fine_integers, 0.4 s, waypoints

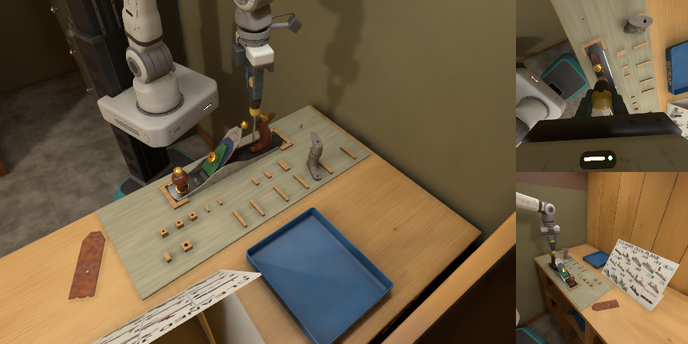R 501 -50 1038, 0 0 -100, 84 -55 1, 31. Camera 893 -594 1510, -38 54 -75, 81 58 1
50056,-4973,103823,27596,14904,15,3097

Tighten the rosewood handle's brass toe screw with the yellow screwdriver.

49789,-4932,103707,17063,26378,10,2149
